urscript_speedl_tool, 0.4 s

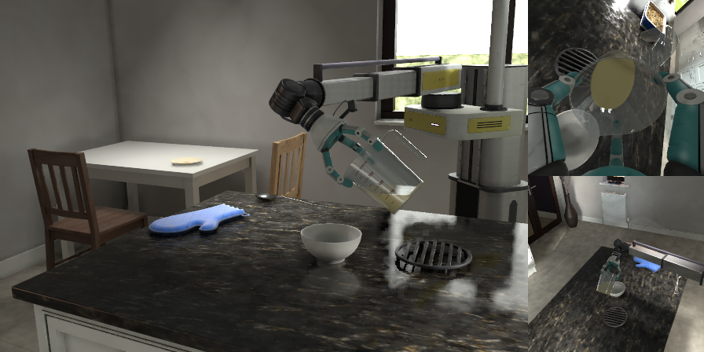R 226 259 1221, 70 60 -38, -42 -8 -90, 109, tips 0 -62 147, 56 35 147, -50 31 147. Camera 509, -1 23 97, 100 3 0

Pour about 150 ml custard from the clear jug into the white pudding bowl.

speedl(in_tool([-0.076, -0.008, 0.055, 0.00, 0.04, 0.00]), a=5)
rq_move(86)
set_thumb([0.000, 0.000, 0.000])
set_index([0.000, 0.000, 0.000])
set_middle([0.000, 0.000, 0.000])
